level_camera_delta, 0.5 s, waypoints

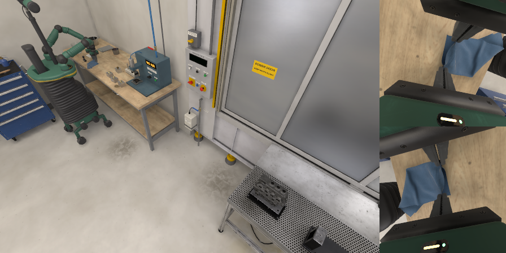R -1345 1290 2552, -10 99 3, 62 4 78, 3. L -1414 1289 2626, 5 100 -9, -62 -4 -78, 2. Base. Camera 1442, -1 72 69, 100 1 0

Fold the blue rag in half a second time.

R500497500500500500498 L500497499500500500498 B500500500
